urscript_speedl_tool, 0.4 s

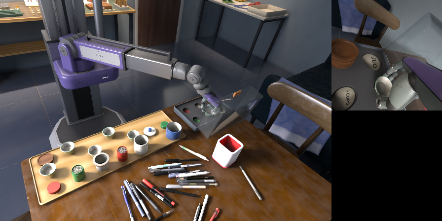R 291 641 781, 0 100 0, 99 0 -14, 44, tips 15 17 122, 23 75 123, 6 76 123, -7 29 64, -17 31 56. Base. Camera 682, 7 64 76, 99 -10 0

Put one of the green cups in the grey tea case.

speedl(in_tool([0.000, 0.000, 0.000, 0.00, 0.00, 0.00]), a=5)
rq_move(123)
set_thumb([-0.004, -0.044, 0.008])
set_index([0.003, 0.025, 0.002])
set_middle([0.000, 0.026, 0.005])
set_ring([0.000, 0.000, 0.000])
set_little([0.000, 0.000, -0.003])
set_base([0.000, 0.000, 0.000])
